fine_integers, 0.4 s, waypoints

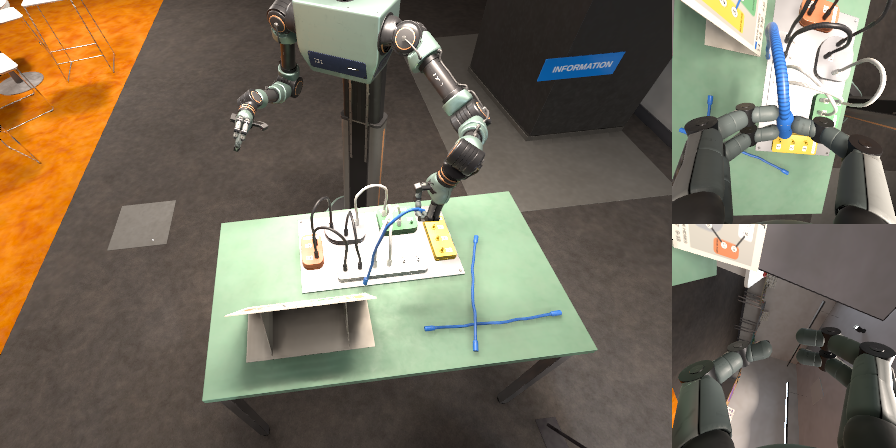R 533 -162 421, 90 44 -1, -17 36 92, 23, tips 0 -20 129, 12 19 131, -12 20 131. L 500 462 358, 11 -33 -94, -75 -65 14, 10, tips 0 15 130, 12 -12 131, -12 -12 132. Base. Camera 1212 601 1188, -53 -32 -78, -47 88 -4
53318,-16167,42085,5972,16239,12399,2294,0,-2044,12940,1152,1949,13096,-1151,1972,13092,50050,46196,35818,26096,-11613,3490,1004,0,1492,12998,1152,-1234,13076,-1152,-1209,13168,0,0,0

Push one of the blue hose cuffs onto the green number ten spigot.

53273,-15973,42134,5969,16240,12398,2290,0,-2028,12945,1152,1940,13104,-1152,1981,13084,50007,46381,35774,26085,-11607,3511,0,0,274,12279,1151,-320,12604,-1152,-32,12546,-5996,9582,-121
